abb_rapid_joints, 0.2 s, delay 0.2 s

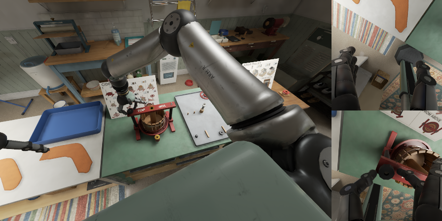R joints 110 -3 -133 74 -51 30 -118, 610 11 1048, 0 0 -100, 33 -95 0, 43, tips 0 -31 145, 23 98 133, 0 30 146, -23 102 129. L joints -19 135 25 129 -74 28 -108, 406 387 1217, -6 20 -98, 24 -95 -21, 126, tips 0 76 145, 23 -74 147, 0 -74 147, -23 -74 147. Torso joints 873. Base. Head -24 52. Camera 139 -13 1593, 55 -26 -79, -41 -91 2
T_ROB_R: MoveAbsJ [110.3,-2.9,-133.0,74.4,-50.5,30.0,-118.4], vmax, fine, tool0;
T_ROB_R: g_MoveTo 43.2;
T_ROB_R: Set_thumb [0.0,-31.3,144.5];
T_ROB_R: Set_index [23.0,98.1,133.1];
T_ROB_R: Set_middle [0.0,29.6,146.3];
T_ROB_R: Set_ring [-23.0,102.3,129.5];
T_ROB_L: MoveAbsJ [-19.1,135.4,25.2,128.5,-73.5,27.9,-107.6], vmax, fine, tool0;
T_ROB_L: g_MoveTo 126.1;
T_ROB_L: Set_thumb [0.0,75.7,144.9];
T_ROB_L: Set_index [23.0,-74.1,146.5];
T_ROB_L: Set_middle [0.0,-74.1,146.5];
T_ROB_L: Set_ring [-23.0,-74.1,146.5];
Set_torso [873.2];
Set_base [0.0,0.0,0.0];
Set_head [-24.0,51.9];

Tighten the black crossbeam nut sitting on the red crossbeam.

T_ROB_R: MoveAbsJ [113.0,-4.8,-138.2,75.9,-43.7,32.3,-151.0], vmax, fine, tool0;
T_ROB_R: g_MoveTo 20.7;
T_ROB_R: Set_thumb [0.0,-20.2,142.6];
T_ROB_R: Set_index [23.0,101.1,130.1];
T_ROB_R: Set_middle [0.0,13.1,143.4];
T_ROB_R: Set_ring [-23.0,100.3,131.5];
T_ROB_L: MoveAbsJ [-19.1,135.4,25.3,128.5,-73.5,27.9,-107.5], vmax, fine, tool0;
Set_base [0.0,-0.1,0.0];
